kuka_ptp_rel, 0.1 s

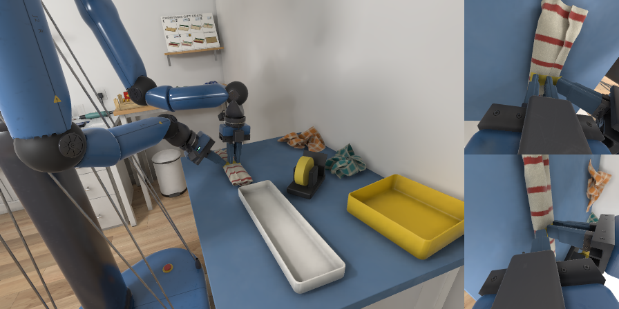R joints -57 -13 95 -39 -57 -27, 380 28 38, 69 9 -72, 71 10 69, 0. L joints -26 10 82 4 -99 -58, 425 32 37, -14 -1 -99, -99 -10 14, 15. Torso joints 753. Base. Camera 275 -688 397, 18 89 -42, 97 -24 -10

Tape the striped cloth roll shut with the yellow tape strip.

R: GRIP(0.2)
L: GRIP(14.5)
